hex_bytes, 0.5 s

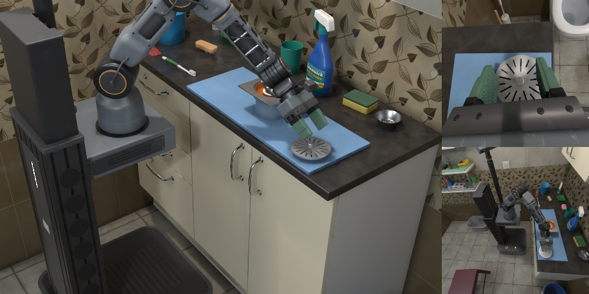R 251 873 1364, 55 62 -56, -71 -1 -71, 58. Base. Camera 965, 0 56 83, 100 0 0

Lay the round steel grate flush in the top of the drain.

6A77FA904800800800AD6800800800
